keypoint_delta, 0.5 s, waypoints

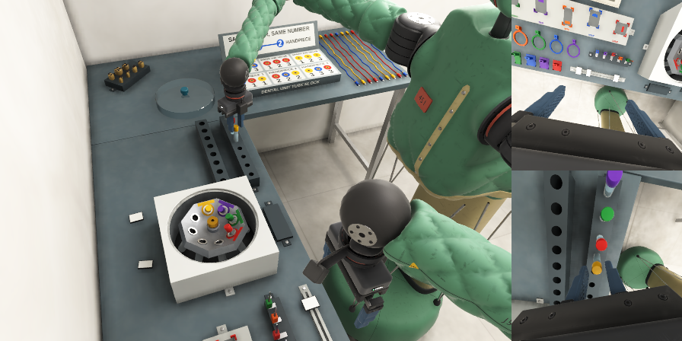R -54 834 1002, 0 100 0, 75 0 66, 31. L 161 596 296, 0 100 0, -31 0 95, 110. Base. Camera 947, 1 73 69, 100 -2 0

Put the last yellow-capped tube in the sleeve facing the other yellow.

R500497500513499512487499489 L500500500 B500500500
